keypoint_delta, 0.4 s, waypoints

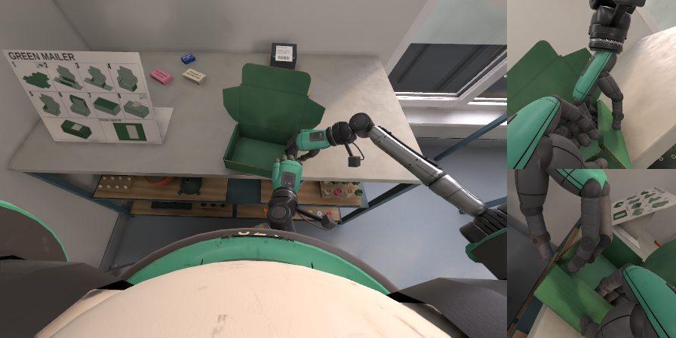R 147 564 338, -19 98 2, -97 -19 12, 8, tips 17 42 121, 19 66 125, 4 64 124, -11 64 121, -27 64 109. L 113 527 265, 10 87 48, -20 49 -85, 23, tips 15 -28 125, 21 -66 126, 4 -66 125, -12 -66 121, -27 -68 109. Base. Head 2 60. Camera 1386, 0 88 47, 100 0 0

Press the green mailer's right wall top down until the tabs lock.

R500500500495499500504501499t500500500i500499500m500499500r500498500l500500500 L500504500500501497501497504t500501500i500500500m500500500r500500500l500500500 B500500500 E500499
